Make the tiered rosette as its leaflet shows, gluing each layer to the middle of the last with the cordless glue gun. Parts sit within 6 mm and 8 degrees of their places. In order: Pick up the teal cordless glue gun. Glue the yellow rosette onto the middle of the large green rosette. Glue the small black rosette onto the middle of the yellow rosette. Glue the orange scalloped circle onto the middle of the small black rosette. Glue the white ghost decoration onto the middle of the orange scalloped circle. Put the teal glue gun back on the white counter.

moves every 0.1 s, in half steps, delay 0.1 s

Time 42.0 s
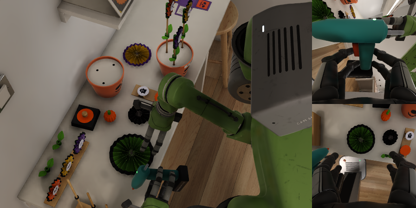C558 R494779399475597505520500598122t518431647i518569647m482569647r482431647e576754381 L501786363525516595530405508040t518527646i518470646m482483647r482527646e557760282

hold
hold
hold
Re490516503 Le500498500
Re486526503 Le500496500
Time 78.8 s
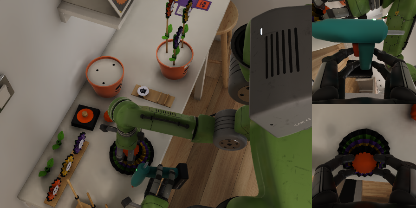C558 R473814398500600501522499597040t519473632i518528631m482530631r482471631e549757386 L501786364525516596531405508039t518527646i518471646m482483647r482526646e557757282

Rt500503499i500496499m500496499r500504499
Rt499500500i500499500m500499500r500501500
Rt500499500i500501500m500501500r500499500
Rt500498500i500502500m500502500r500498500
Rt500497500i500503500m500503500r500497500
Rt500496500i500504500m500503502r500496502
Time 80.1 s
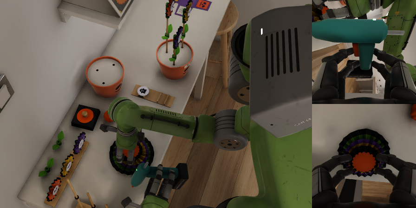C558 R473814398500600501522499597052t518466633i518534633m482534633r482466633e550757386 L501786364525516596531405508039t518527646i518471646m482483647r482526646e557757282

R501468540498492506500 L500488580486498495500i500507498r500493499
R503482564497488510500 L495488591483496493500
R504492584497488512500 L491490597482494495500
R507498598499490514500 L489494599482494495500r500492498
R507498602501502516500 L487498595484496495500
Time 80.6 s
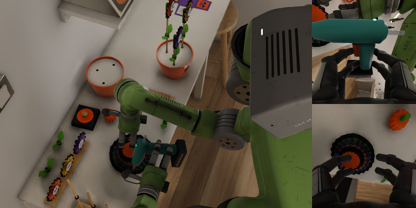C558 R474808414492600498514503599052t518466633i518534633m482534633r482466633e550757387 L499784388523529593525406523039t518527646i518471646m482483647r482527647e542759282

R509500600505512516500 L484500587484496495500
R513500599509520515500e497516508 L485502571486496497500e470496528
R513500597511526515500e500510504 L488500553490496499500e467498539
R513500597509528515500 L492500533494498498500
R513500595509528515500 L497498516
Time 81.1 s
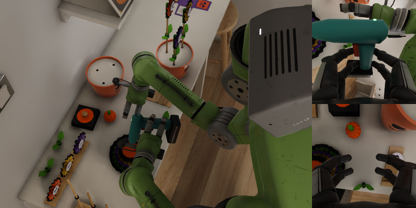C558 R476808439479598504526502597052t518466633i518534633m482534633r482466633e549759389 L496786407522539589521409535039t518527646i518471646m482483647r482527646e531759291

R512502585509526513500 L500500504498500500500
R509500572509522511500
R506498552509516507500
R504500534506510506500
R503498518504506504500
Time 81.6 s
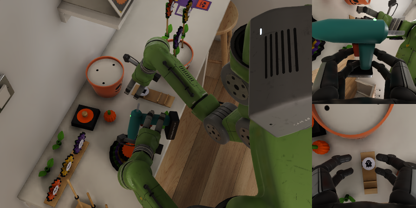C558 R478809461470594515545500589052t518466633i518534633m482534633r482466633e546760393 L495786409522541589521409536039t518527646i518471646m482483647r482527646e530759293

R502498506 L502496498
R502498500500502500500
hold
hold
hold
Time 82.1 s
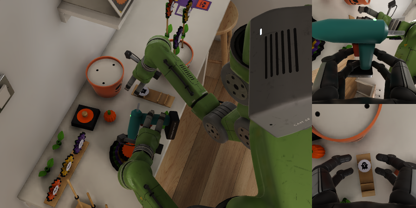C558 R479809464470594517548500588052t518466633i518534633m482534633r482466633e546760394 L495786410522541589521409536039t518527646i518471646m482483647r482527646e530758293

hold
hold
R500498496
Re502508498 L502496496
R502498496
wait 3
R502516500 L502506498
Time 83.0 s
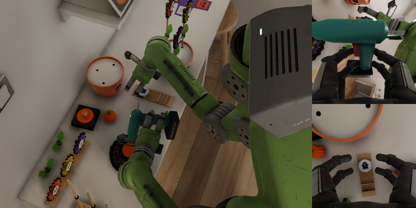C558 R479809464470594517548500588052t518466633i518534633m482534633r482466633e546761394 L495786409522541589521409536039t518527646i518471646m482483647r482527646e530758293

R502534500 L502512498
R502536500 L502514498
R504530500 L502512498500498500500
R504526498
R502518498 L504500496
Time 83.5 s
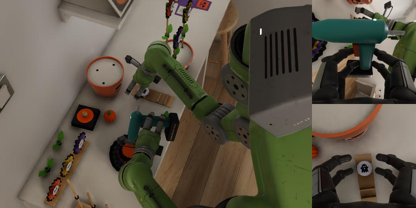C558 R479817464470594516548500588052t518466633i518534633m482534633r482466633e546763394 L495789409521541589521409537039t518527646i518471646m482483647r482527647e530759293

R502508498
R502502498
hold
hold
Rt500504497i500497497m500497497r500503497 Lt500495499i500509498m500516494r500489497
Rt500509497i500492497m500491497r500509497 Lt500490498i500516496m500522490r500483495
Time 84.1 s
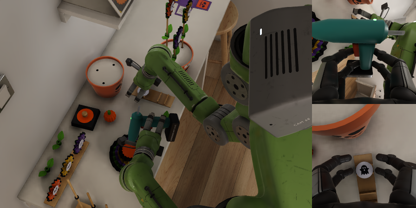C558 R479819464470594517548500588052t518466633i518534633m482534633r482466633e546763394 L496789409521541589521409537039t518527646i518471646m482483647r482527646e530759293

Rt500501500i500499500m500499500r500501500 Lt500489497i500517495m500523489r500482494
Rt500501499i500496499m500496499r500504499 Li500515496r500481494
Rt500506500m500497500 Li500511497m500521491
Ri500494499m500494499r500506499
Rt500505500i500495500m500495500r500505500
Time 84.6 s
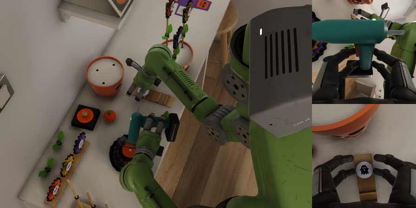C558 R479819464470594517548500588039t518473631i518528631m482528631r482472631e546763394 L496789409521541589521409537034t519525646i518475645m482484646r482526646e530759293

Rt500498499i500498499m500498499r500502499
Rt500500498i500495498m500493497r500506497
Rt500504498i500491496m500488495r500511495
Rt500506498i500490496m500486494r500513495
hold
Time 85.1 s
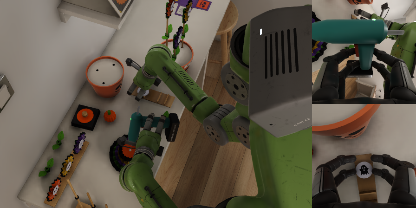C558 R479819464470594517548500588027t518478629i518520628m482526631r482474630e546763394 L496789409521541589521409537034t519525646i518475645m482484646r482526646e530759293

Ri500498499
Rm500487494
Rt500496503i500508505m500497500r500504500
Rm500496500r500505500
Rr500506499
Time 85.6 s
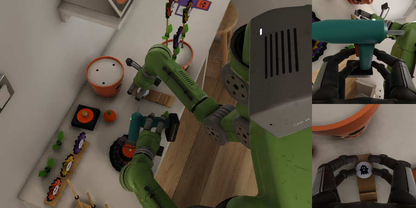C558 R479819464469594517548500588022t518480630i518518629m482526631r482474631e546763394 L496789409521541589521409537034t519525646i518475645m482484646r482526646e530759293

R502496498m500495499r500506499 Lt500491498i500509498m500519492r500483495
R502484498m500494498r500507498 Lt500493498i500506498m500517493r500485495
R500470496i500501500m500493498 Lt500494499i500505499m500516494r500487496
R500460494r500508498 Lt500495499i500505499m500515495r500489497
R499456490m500492497 L502496494t500496499m500514495r500490497
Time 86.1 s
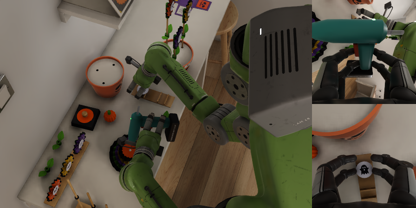C558 R479815464469594517548500588029t518478631i518522631m482526632r482474632e546762394 L496789409521541589521409537037t519526646i518472646m482483646r482526646e530759293

R494460478m500491497r500509497e502500496 L507482479502500500500t500496499r500491498e502498498
R489466465m500490496 L511472461506500502500t500497499i500507499m500513495
R480476439 L518476439512502503500i500506498
R472484418500502500500m500489495r500510496 L522486418516504505500r500491498
R471490402m500488495r500510495 L521494408516504505500r500492498
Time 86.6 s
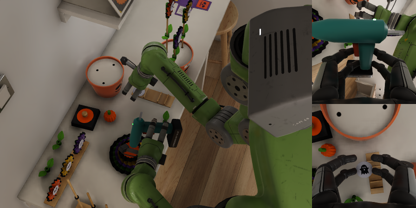C558 R474806451470594517548499588029t518478631i518523631m482526632r482475632e549761389 L498785397521535591524407530039t519527646i518471646m482483647r482526646e538759284

R472492396500502502500r500511495 L517498406518504505500
R480496393m500487494 L511500407518506505500i500507499m500512496
R486500393r500512494 L507504409518506505500
R494504392498502500500m500486494 L504506419516504503500
R502508394m500486493r500513493 L501506432514504503500
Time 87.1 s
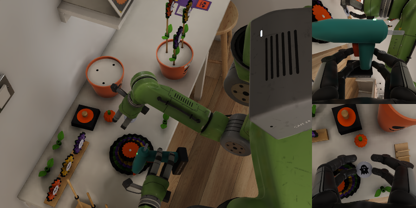C558 R469805422470593519550499587029t518478631i518523631m482526632r482474632e559760384 L501785372523521595529405514040t519527646i518470646m482483647r482527646e554757279

R507508401m500485493r500514493 L500504448512504503500
R508508415 L499504464508502501500
R505508435498500500500m500484493r500515493 L501504480
R503506456m500483492r500516492
R500502476498500500500
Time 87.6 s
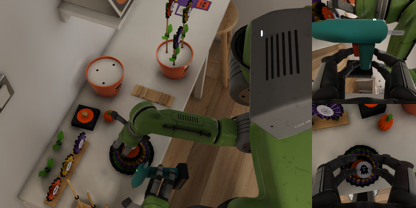C558 R470807403470593519551499586029t518478631i518523631m482526632r482474632e565759385 L501786364524516596530405508040t519527646i518470646m482483647r482527646e557757282

R501500490r500517492 L500498500
Rm500482491r500517491
Rr500518491
Rm500481491
Rm500480490r500519490
hold
Rm500479489r500520489
hold
Rr500521489
Rm500478488r500521488
Rr500522488
R500500502m500477488
R500502502m500477487r500523487 L500500502
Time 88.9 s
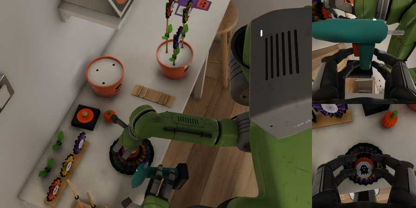C558 R470807400470594518551500586029t518478631i518523631m482526632r482474632e565758385 L501786364524516596530405508040t519527646i518470646m482483647r482527646e557757282

Rm500476487
Rm500476486
Rm500475486r500524486
hold
R500504500m500474485r500525486e502490500 Le496488502
R500512500r500525485
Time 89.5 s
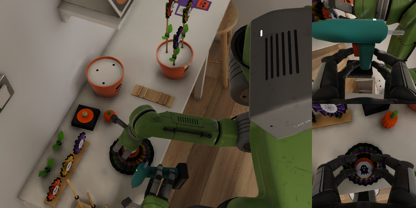C558 R470808401470594518551500586029t518478631i518523631m482526632r482474631e565758385 L501786364524516596530405508040t519527646i518470646m482483647r482527646e557757282

R500518500498502500500m500474484r500526485
R500518500m500473484r500526484
R500510500
R502504500m500472483r500527484
Rr500527483
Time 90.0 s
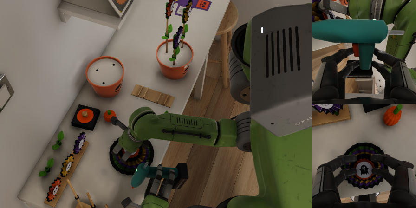C558 R470812401470594518551500586029t518478631i518523631m482526631r482474631e565758385 L501786364524516596530405508040t519527646i518470646m482483647r482527646e556756282

Rm500472482r500528483
Rm500471482r500528482
Rt500493500i500507500m500477484r500522484
Rt500490501i500509500m500480486r500519486
Rt500492500i500508500m500482486r500518487
Rm500483487r500517488
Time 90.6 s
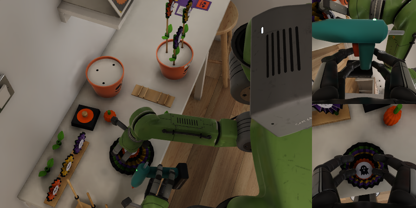C558 R470812401470594518551500586045t518469631i518530631m482526629r482473629e565758385 L501786364524516596530405508040t519527646i518470646m482483647r482527646e556756282

Rm500484489r500517489
Rm500484491r500516491
Rm500485492r500515492
Rm500486493r500514493
Rm500487494r500513494
Rm500488495
Rm500489496r500512496
Rr500511496
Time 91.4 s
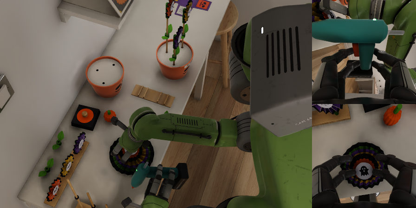C558 R470812401470594518551500586048t518468631i518532631m482526628r482473628e565758385 L501786364524516596530405508040t519527646i518470646m482483647r482527646e556756282

Rm500490497r500510497
Rm500491498r500509498
Rm500492498r500508498
Rm500494498r500506498
Rm500495498r500505498
Rm500496499r500504499
Rm500497499r500503499
Rm500498500r500502500
Rm500499500r500501500
Rm500500501r500500501
Rm500501501r500499500
Rm500503501r500497501
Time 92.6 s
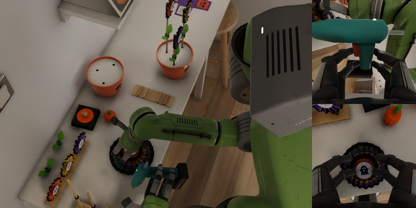C558 R470812401470594518551500586048t518468631i518532631m482526630r482473630e565758385 L501786364524516596530405508040t519527646i518470646m482483647r482527646e556756282

Rm500505501r500495501
hold
hold
hold
Rm500501500r500499500
hold
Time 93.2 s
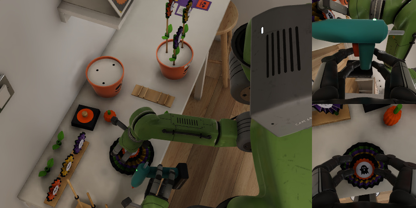C558 R470812401470594518551500586048t518468631i518532631m482532631r482468630e565758385 L501786364524516596530405508040t519527646i518470646m482483647r482527646e556756282

hold
R502480500
R502460498
R506450496500496500500
R508446493500494500500
R511436487500490500500
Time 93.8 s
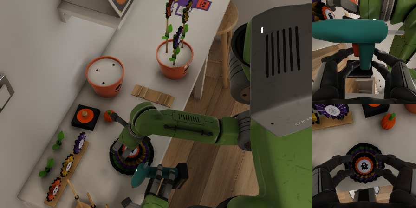C558 R471803400469594517550500587048t518468631i518532631m482532631r482468630e566756385 L501786364524516596530405508040t519527646i518470646m482483647r482527646e556756282

R515426483500486500500
R515428483500484498500
R513436485500486498500
R511450489500490498500
R507464491500494498500
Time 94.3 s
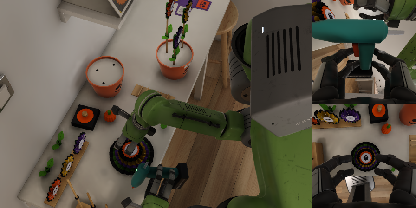C558 R474785396468594513539500592048t518468631i518532631m482532631r482468630e567751385 L501786364524516596530405508040t519527646i518470646m482483647r482527646e556756282

R504480496
hold
hold
hold
R500500500500498500500 B500495502
B499487505
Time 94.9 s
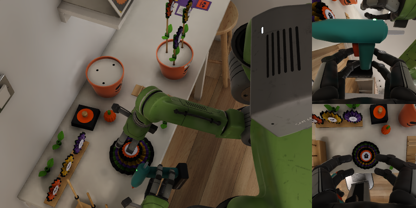C558 R475782395468594513537500593048t518468631i518532631m482532631r482468630e567749386 L501786364524516596530405508040t519527646i518470646m482483647r482527646e556756282

B498477508
B497467511
B496459514
B496452516
B496447518
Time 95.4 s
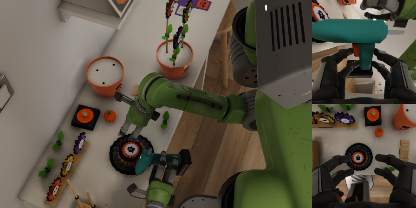C558 R477782408467594511533500595048t518468631i518532631m482532631r482468630e569750399 L504786377521516597530405509040t519527646i518470646m482483647r482527646e562756295

B496443520
B496439521
B496438522
B495438522
B495439521
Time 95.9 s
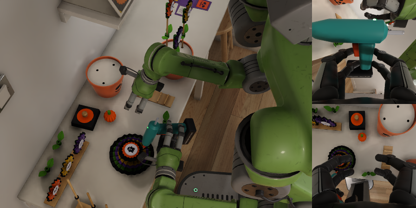C558 R479782432467594509525500597048t518468631i518532631m482532631r482468630e572750430 L509786404513516598529405511040t519527646i518470646m482483647r482527646e573756326

B496443520
B496448518
B496453516
R500498494 B497460514
B498469511
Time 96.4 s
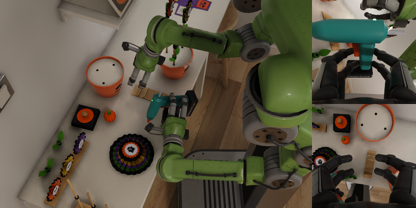C558 R480782455466594506518500598048t518468631i518532631m482532631r482468630e572750460 L511786429506516599528405514040t519527646i518470646m482483647r482527646e581756356

B498478508
B499488504
Li501507499m501511496r501492498
hold
hold
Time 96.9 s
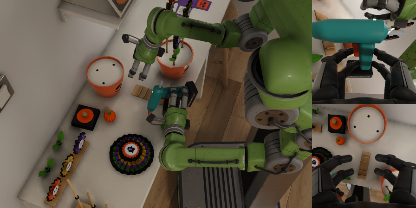C558 R480782461466594505516500599048t518468631i518532631m482532631r482468630e572749470 L512786436504516599528405514040t519527646i518470646m482483647r482527646e583756367

hold
hold
L490498507500488506500
L478498506501474514500
L474496500501466518500i501507499r501492498
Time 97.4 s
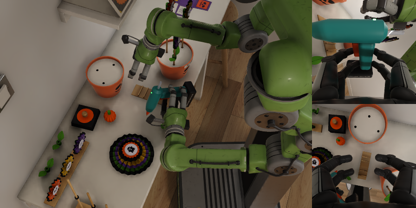C558 R480782461466594505516500599048t518468631i518532631m482532631r482468630e572749470 L510786436498515599530406515040t519527646i518470646m482483647r482527646e584755366

L471492494501462520500i501507499r501492498
L471490488502460522500i501507499r501492498
L471486484502458522500i501507499r501492498
L475488484499462518500i501507499r501492498
L479490486495466516500i501507499r501492498
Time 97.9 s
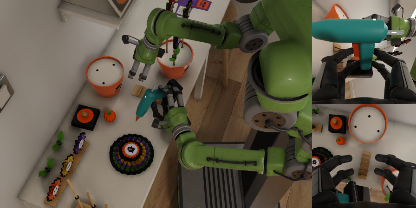C558 R480782460466594505516500599048t518468631i518532631m482532631r482468630e572749470 L501783433461511592540412527040t519527646i518470646m482483647r482527646e595752361

L479492487493468515500i501507499r501492498
L479496487493468511500m501511497r501492498
L479498486493470509500m501511497r501492498
L477500482490472507500i501507498m501511496r501492498
L470502476490470503500i501507498m501511496r501492498
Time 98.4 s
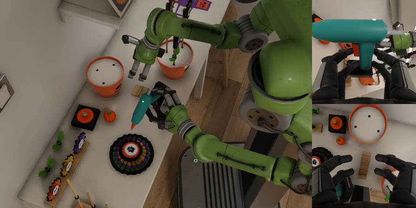C558 R480782460466594505516500599048t518468631i518532631m482532631r482468630e572749470 L493782429434511575538420546040t519527646i518470647m482483647r482527646e598750347

L466500470490466501500i501507498m501511496r501492498
L463500461488464501500i501507499m501511496r501491498
L463500455488462501500i501507499m501511496r501491498
L464496448486460501500i501507499m501511496r501491498
L466492444484460503500i501507499m501511496r501492498
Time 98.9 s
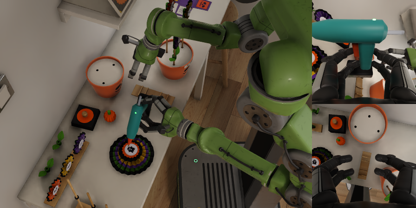C558 R480782460466594505516500599048t518468631i518532631m482532631r482468630e572749470 L484783419416517551523425562040t519527646i518470646m482483647r482527646e595754340

R504498500500500498500 L467490438482460505500i501507499m501511496r501492498
R508496501500500496500 L471486432478458506500i501507499m501511496r501491498
R512494501502500494500 L475484428474456506500i501507498m501511496r501491498
R516492501501500492500 L477482430472456506500i501507498m501511496r501491498
R520490501501500490500 L475484430474456504500i501507498m501511496r501491498
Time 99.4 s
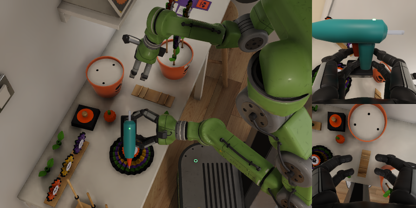C558 R482781460469595506516499599048t518468631i518532631m482532631r482468630e572749470 L475781400403519513499440580040t519527646i518470646m482483647r482527646e590756337

R522490500499502490500 L469488434476456500500
R522490500499502488500e502494500 L463496439478456496500e465516547
R520488501501500488500 L460504445479456491500
R516490501501500490500 L454512451483454487500
R514494501501500492500 L451520459487454483500
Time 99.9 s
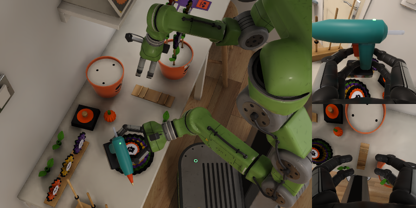C558 R487778460479597507517497599048t518468631i518532631m482532631r482468630e571745470 L466780382407521470464458583040t519527646i518470646m482483647r482527647e582760347

R510494499 L453522467491456481500
R508496499500500496500 L458522471491456481500
L464520475491456481500
L468516480492456478500
L475512488492456478500
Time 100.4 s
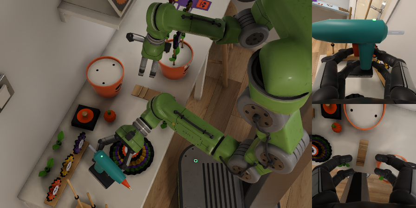C558 R489777460482598507517496599048t518468631i518532631m482532631r482468630e571743470 L454788372435532431424477561040t519527646i518470646m482483647r482527647e557765370

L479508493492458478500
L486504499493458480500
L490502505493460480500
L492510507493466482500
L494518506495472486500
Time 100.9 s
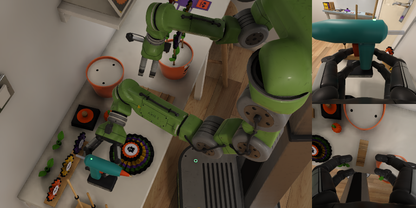C558 R489777460482598507517496599048t518468631i518532631m482532631r482468630e571743470 L451790371468535412405494532040t519527646i518470646m482484647r482527647e537761383

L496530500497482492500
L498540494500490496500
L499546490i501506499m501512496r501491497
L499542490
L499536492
